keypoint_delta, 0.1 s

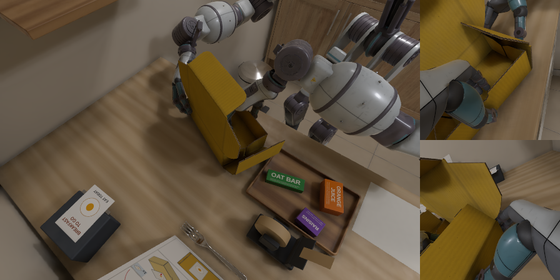R -30 551 536, 61 54 -58, -73 9 -68, 102, tips 20 1 154, 30 124 155, 5 123 154. L 122 569 458, 16 99 2, 97 -16 15, 51, tips 23 -47 152, 28 -119 155, 5 -119 154. Base. Camera 1381, 0 84 55, 100 0 0

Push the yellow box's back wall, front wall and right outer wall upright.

R494499489506485509518506513t502498500i500496501m500498500 L494521500505493499535498505t501493497i501501501m501500502 B500500500
